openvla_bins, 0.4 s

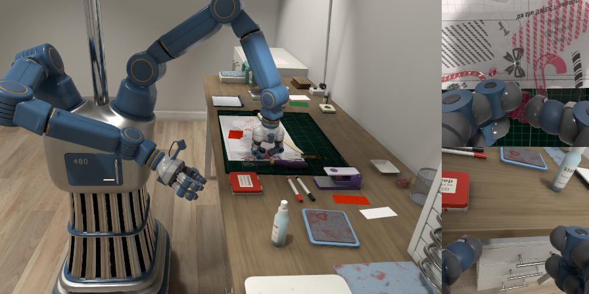R -68 104 975, 86 52 1, -13 25 -96, 55, tips 0 -40 116, 15 38 117, -16 39 117. L 156 22 1234, -7 83 55, 99 -1 13, 7, tips 0 19 106, 15 -4 107, -16 -16 110. Camera 1345, 5 -89 -44

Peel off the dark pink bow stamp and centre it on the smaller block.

128 128 128 128 128 128 124 128 128 128 128 128 128 128 128 128 167 112 129 128 128 128 0 128 128 128 128 128 128 128 129 127
